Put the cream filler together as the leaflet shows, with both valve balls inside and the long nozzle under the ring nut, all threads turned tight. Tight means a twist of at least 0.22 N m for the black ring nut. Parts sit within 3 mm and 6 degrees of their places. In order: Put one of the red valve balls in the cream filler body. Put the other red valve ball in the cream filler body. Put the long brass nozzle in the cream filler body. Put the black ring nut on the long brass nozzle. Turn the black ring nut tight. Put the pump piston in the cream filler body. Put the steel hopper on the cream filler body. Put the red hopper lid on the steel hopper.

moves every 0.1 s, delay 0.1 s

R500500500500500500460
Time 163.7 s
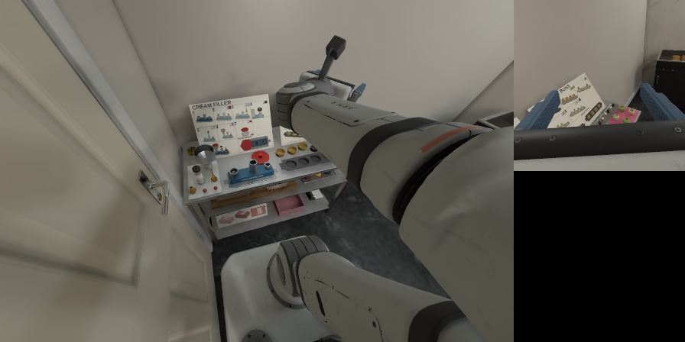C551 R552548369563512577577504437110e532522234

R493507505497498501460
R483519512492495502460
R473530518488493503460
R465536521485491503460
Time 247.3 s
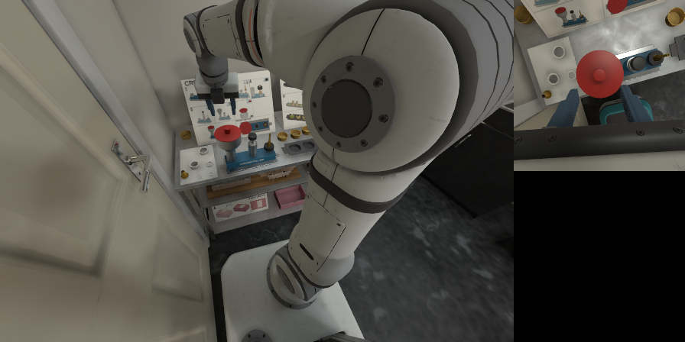C551 R470578378498595532600500507056e520514280

hold
hold
hold
hold
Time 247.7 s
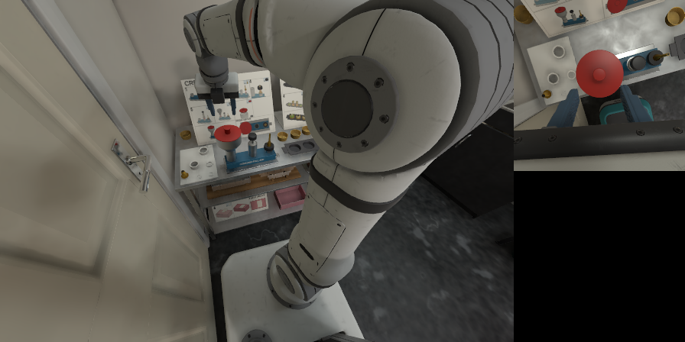C551 R470578378498595531600500507056e520514280

hold
hold
hold
hold
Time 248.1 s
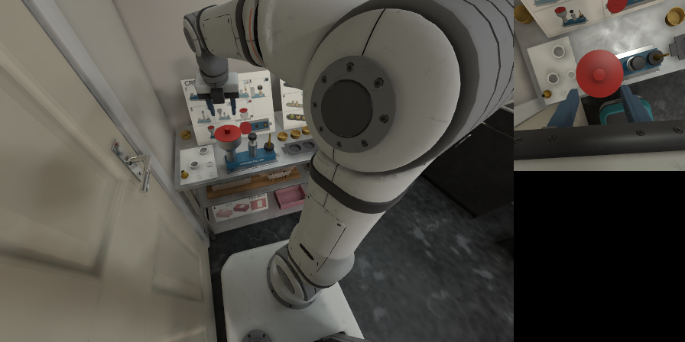C551 R470578378498595531600500507056e520514280

done
